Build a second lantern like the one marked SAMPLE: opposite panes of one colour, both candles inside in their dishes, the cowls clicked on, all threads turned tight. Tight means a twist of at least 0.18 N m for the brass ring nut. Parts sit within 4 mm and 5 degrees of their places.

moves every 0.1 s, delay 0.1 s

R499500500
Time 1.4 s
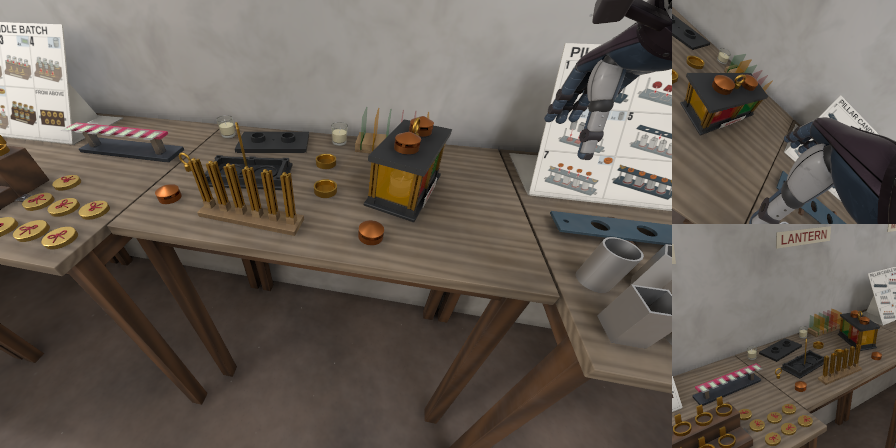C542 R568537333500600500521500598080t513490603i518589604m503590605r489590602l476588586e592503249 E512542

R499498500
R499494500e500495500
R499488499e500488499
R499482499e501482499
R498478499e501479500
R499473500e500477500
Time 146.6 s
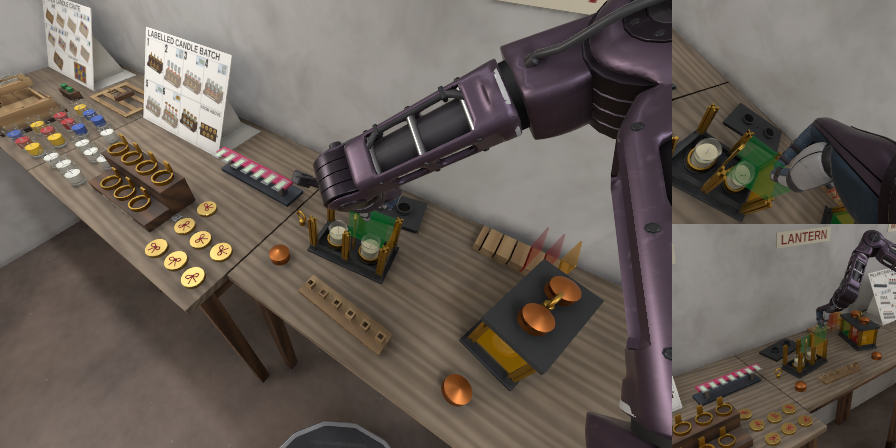C550 R514598340504600506556493583000t513533604i514544605m505538554r491535548l482535544e553518301 E504550

R499503499
hold
hold
R499512499
R499525499
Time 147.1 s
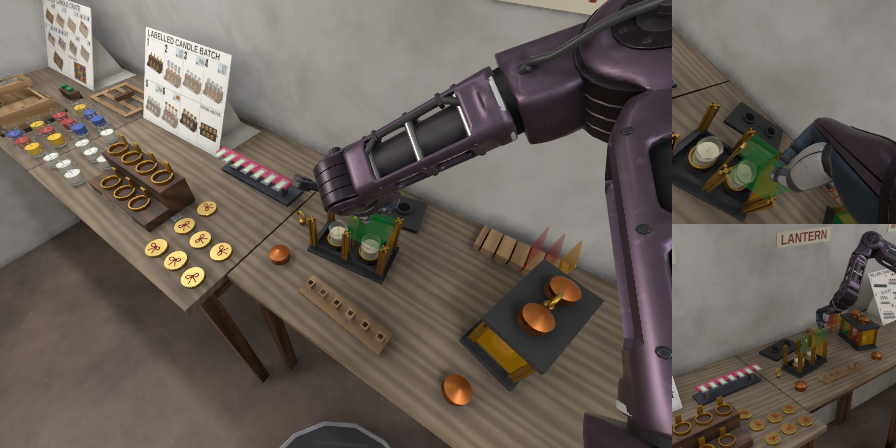C550 R514600340504600506556493583000t513533604i514544605m505538554r491535548l482535544e552519302 E504550

R499536499e492523510
R499537500e491524510
R499535499e492524509
R499528499e494521507
R499517498
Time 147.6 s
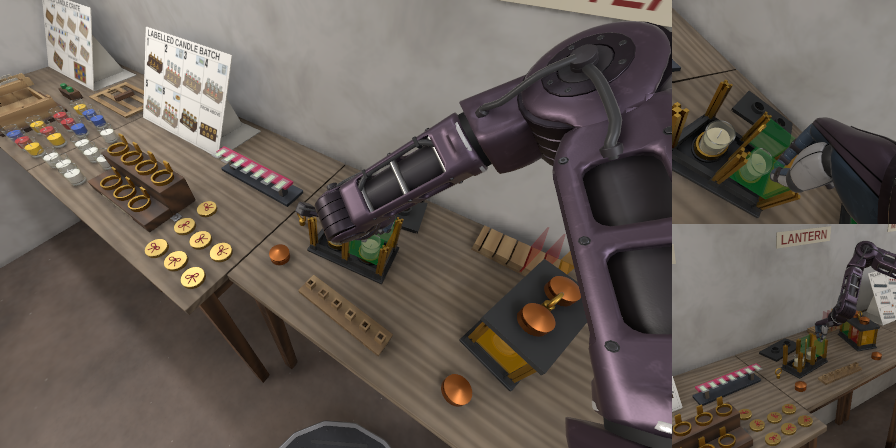C550 R514615340504600506556493583000t513533605i514544605m505538554r491535548l482535544e549529306 E504550

R499507499
hold
hold
R499499499t501506498i501494498
R500498499t500502499i500498499
R500497499t500499500i500501500
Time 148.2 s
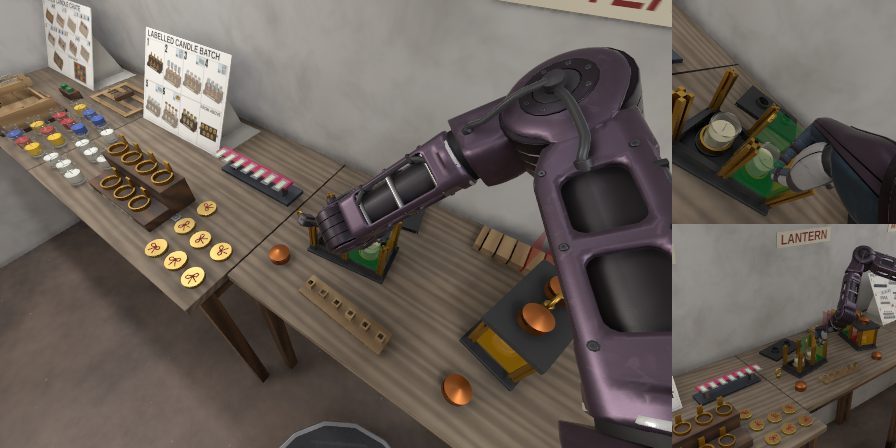C550 R514620340504600506556493583000t513533604i514544605m505538554r491535548l482535544e548533307 E504550

R499496499t500497500i500503500
R499489499t500495500i499505500
R500481499500499500500t500492500i499509500m500500502r500499503l500500501
R509477500500495500500t500494500i499507500m500498504l500498504
R521480501500490499500t500497500m500499504
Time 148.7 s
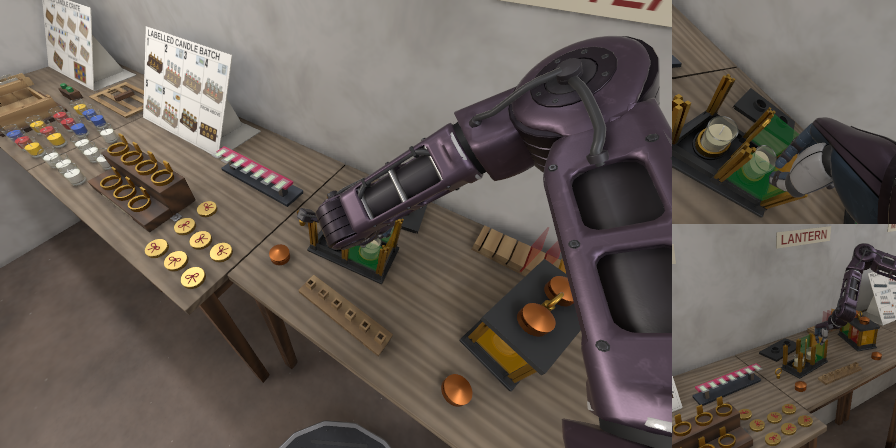C550 R514616339504600506555493583003t512528605i513550605m505538554r491535548l482535544e550530306 E504550

R538488502499484499500i500501500r500500502l500500503
R550495502499478500500m500500502l501500501e567498476
R557499502499475500500m500500502r500500502l501500501e583513466
R558499501499475500500e583523457
R557499502499475500500m500500502r500500502l500500501e577527449
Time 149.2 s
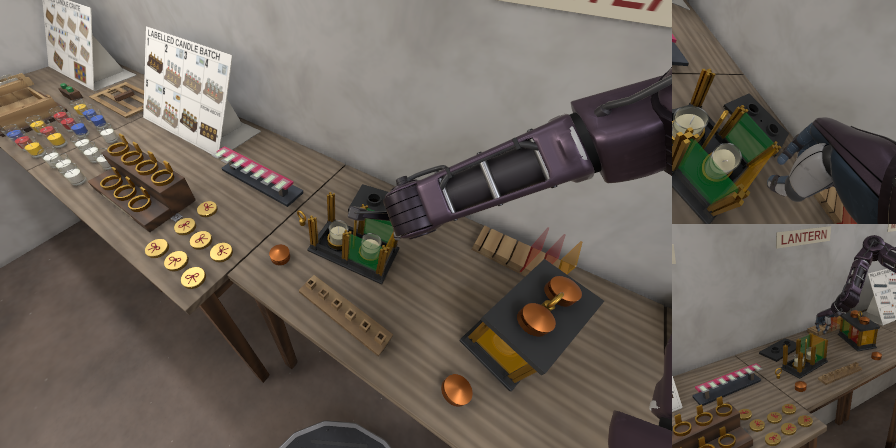C550 R532611341502600506529494595007t512525605i513554605m505536559r491534552l482533548e575527296 E504550

R556499502499474500500m500500502l500500501e563526446
R557500502499474499500r500500502e550524447
R557500502499475499500m500500502e538519451
R552500502499477499500e526514461
R547499503499478499500e516507472
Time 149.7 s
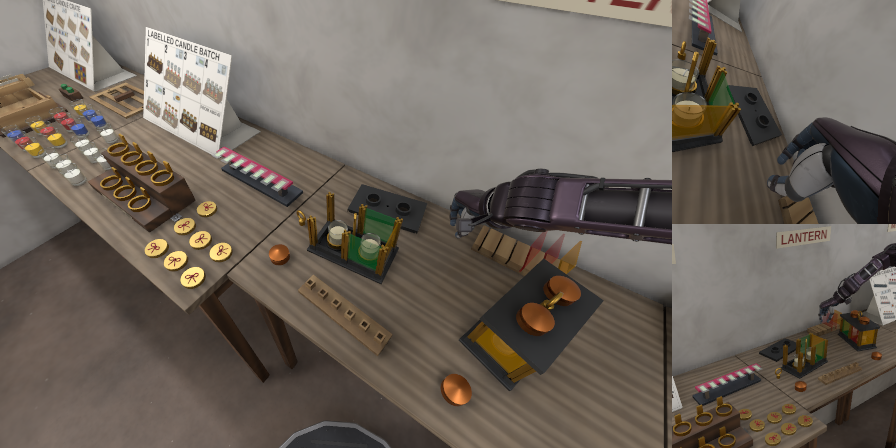C550 R561611342501600503487497599007t512525605i513554605m505536561r491534555l482533550e604538272 E504550

R543499503499480499500e510509482
R543498503500480499500e509515484
R544499502500480500500e508523487
R549500502499478499500e504524495
R553500502498476499500
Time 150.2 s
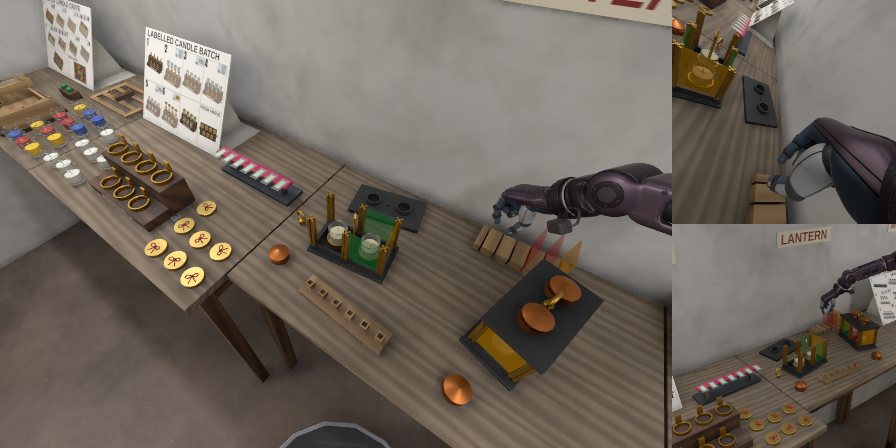C550 R584610343500600502454498589007t512525605i513554605m505536562r491534555l482533550e610545261 E504550

R549502502499475500500
R540506502500477500500
R527515501500484500500
R516522501500493499500
R508519500
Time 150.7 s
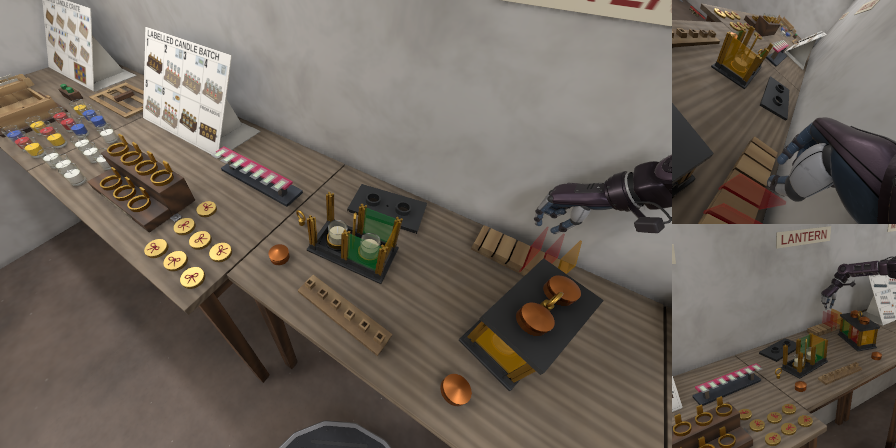C550 R605613344499600500425499566007t512525605i513554605m505536562r491534555l482533550e606554269 E504550

R503509500
hold
hold
R499505499t500504500i500496500
R499511499t500505500i500495500
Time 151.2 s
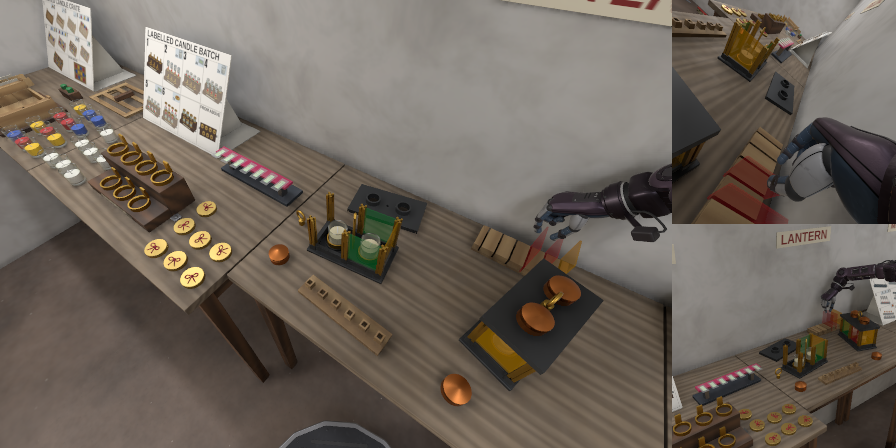C550 R608618344500600500424500565007t512525605i513554605m505536562r491534555l482533550e605557272 E504550

R499514499t500505500i500494500
R499511499t500505500i501494500
R499506499t500505500i501494500
R498503499t500505500i501494500
Rt500505500
